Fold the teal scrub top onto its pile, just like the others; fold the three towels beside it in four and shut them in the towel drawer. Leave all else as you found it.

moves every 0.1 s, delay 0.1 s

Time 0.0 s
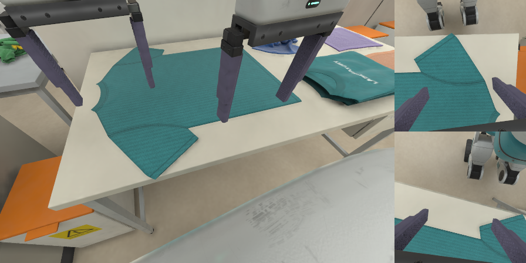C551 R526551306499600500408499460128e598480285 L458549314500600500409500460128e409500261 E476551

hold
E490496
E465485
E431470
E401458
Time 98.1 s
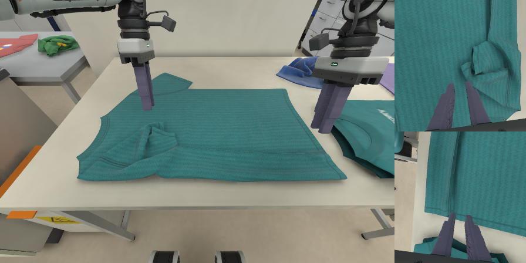C548 R581577319501593463500537593020e610507275 L462575340501595469501469405022e424506296 E500549

R500500496 L497500494501500500500
R500499494503500500500 L494499490503500500500
R500499492504500500500 L492500486504500500500
R500499489505500501500 L490500481505500500500
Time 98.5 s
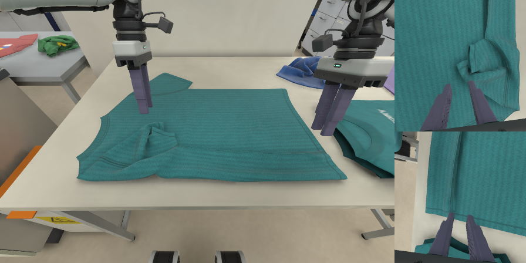C548 R581577317501594466500534594036e612507273 L461575336501596472501472404040e420504294 E500549

R499499487506500501500 L488500477505500500500
R499498485508500500500 L485500473506500500500
R500498483508500500500 L484500471507500500500
R500498482508500500500 L483499470507500500500
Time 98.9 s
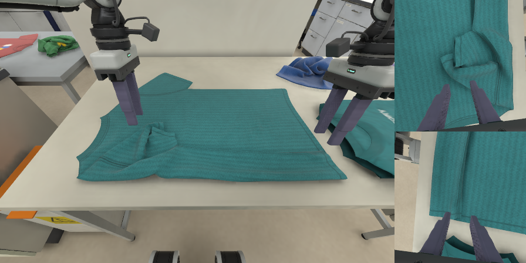C548 R581577311501597476500524597040e619507265 L455575326501598481501481402040e406499286 E500549

R500499482508500500500 L483499469507500501500e470490470
R500498482508500501500 L483500468507500501500e471493469
R500498481508500501500 L484500467506500500500e468503470
R499498482508501500500 L484500468506500500500e467512472
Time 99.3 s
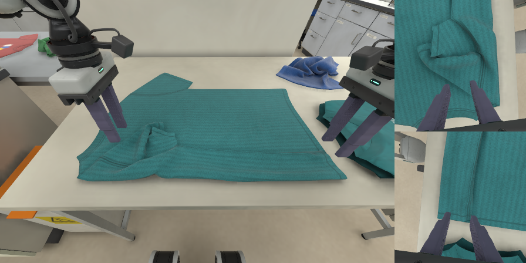C548 R581576303500599489500511599040e627511253 L448575312500600493501493400040e392495273 E500549

R499499483508501500500 L484500471506500500500
R500499484507500500500 L485500473506500501500
R501499486506500500500 L486500475505500501500
R500499488505500500500 L488500479504500500500
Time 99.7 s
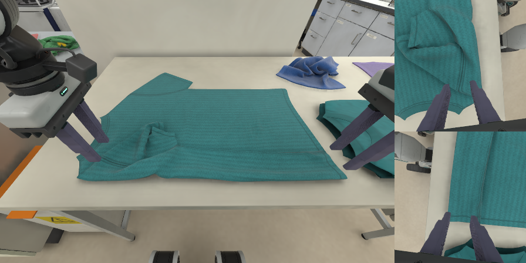C548 R581575296500600501500499600040e632518243 L441575300500600503501503400040e378500260 E500549

R500499490504500500500 L491500483503500500500
R500499493503500500500 L494500488502500501500e490512491
R500500496 L496500493501500501500e493510496
R500500498 L498501497500500500500e496506498
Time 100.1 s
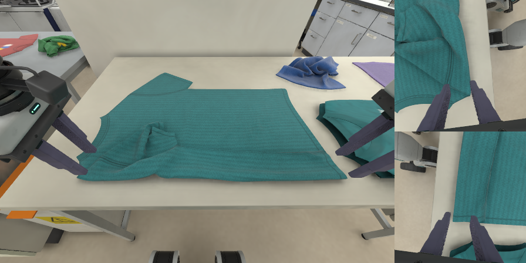C548 R580575292500600507501493600040e634523237 L437575293500600509501509400040e372505252 E500549

hold
L500500500
hold
L500500500500500500497
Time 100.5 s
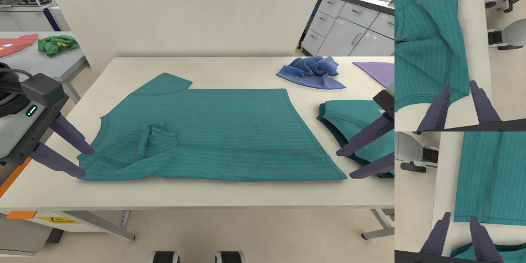C548 R581575291500600507501493600040e635524237 L437575293500600509501509400040e371507252 E500549

R500502500 L500502500
R500504500 L500504500
R500506500 L499506499
R500508500 L499508499
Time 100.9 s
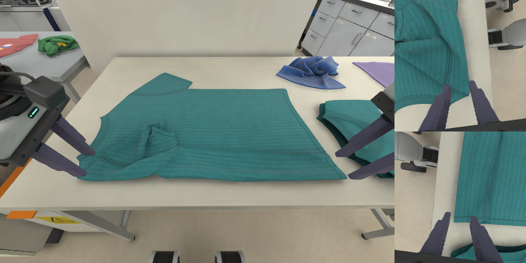C548 R581576291500600507500493600040e635524237 L437576293500600509501509400037e371507252 E500549

R500510500 L499510500
R500512500 L498512500
R500513500 L498513499
R500513500 L498514500
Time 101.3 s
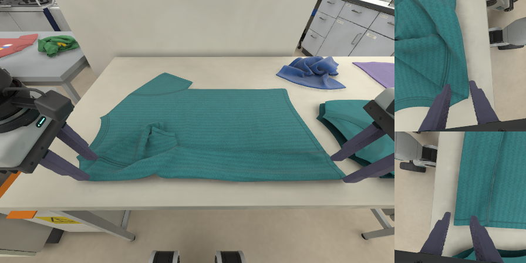C548 R581581291500600507501493600040e635526236 L436581293500600508502508400037e370509252 E500549

R500514500 L499514500
R500513501 L499512500
R500511501 L499510500
R500509500 L498510499
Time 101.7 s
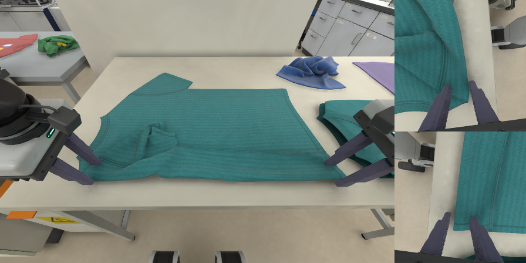C548 R581586292500600507501493600040e635528236 L436587293500600509501509400037e369512252 E500549

R500507500 L498507500
R500504500 L499504500e498507501
R500502500 L500502500e499506502
hold
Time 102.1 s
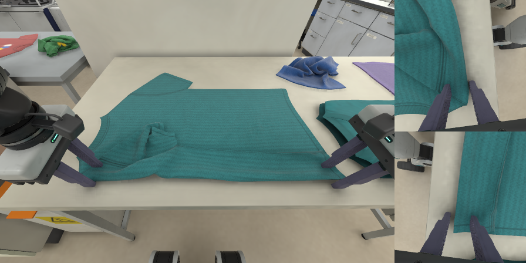C548 R581589292500600507501493600040e635529236 L435589293500600509502509400037e369514253 E500549

hold
hold
R500500501500500500486 L500500501500500500489
R500500503 L500500503
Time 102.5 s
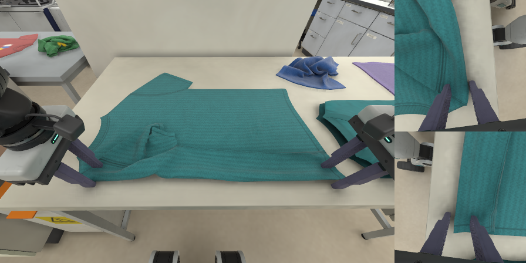C548 R581589292500600507501493600040e635529236 L435589292500600509501509400037e368515253 E500549

R500500504 L500500503
R500501503 L500500503
hold
L500501501
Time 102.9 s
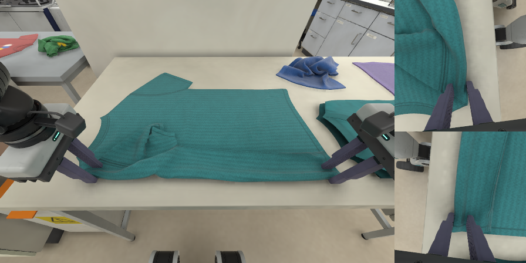C548 R581589293500600507500493600026e635528236 L435589294500600509501509400026e369515253 E500549

hold
hold
hold
hold
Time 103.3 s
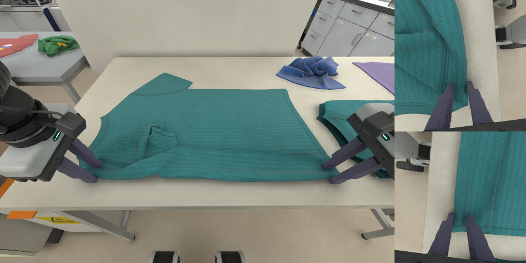C548 R581589293500600507500493600026e635528236 L435589294500600509501509400026e369515254 E500549

R500500502500500500490 L500500501500500500490
R500500503 L500500503
R500501503 L500501504
R500501503 L500501503500500500495
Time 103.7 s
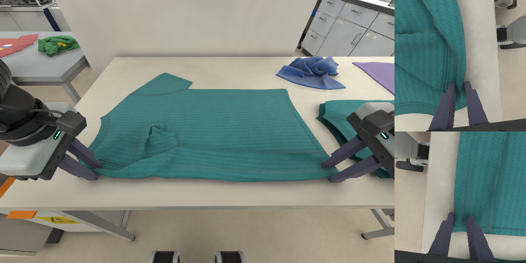C548 R581589294500600507500493600026e635527237 L435589295500600509502509400017e369514254 E500549

hold
R500501501500500500497
hold
hold
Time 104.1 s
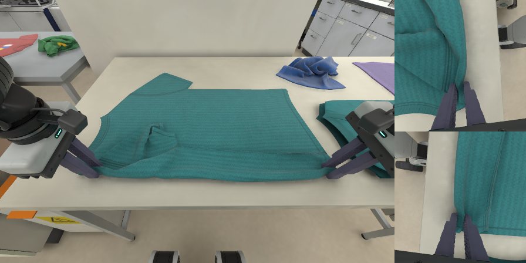C548 R581589294500600507500493600014e635527238 L435589295500600509502509400015e369514254 E500549

hold
hold
R500501501500500500493 L500501501500500500493
R500501502500500500493 L500501503500500500493
